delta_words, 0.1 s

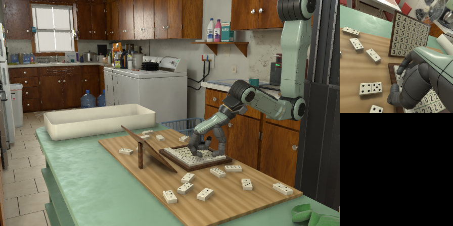R 130 392 1020, 0 99 -14, -100 2 8, 17, tips 22 31 129, 23 81 131, 8 53 89, -13 48 80. Camera 446, 0 22 98, 100 0 0

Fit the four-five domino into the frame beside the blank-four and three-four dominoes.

R right 5 down 1 near 8 tipnear 1 ccw 9 open 1t500499500i500500500m500500500r500500499
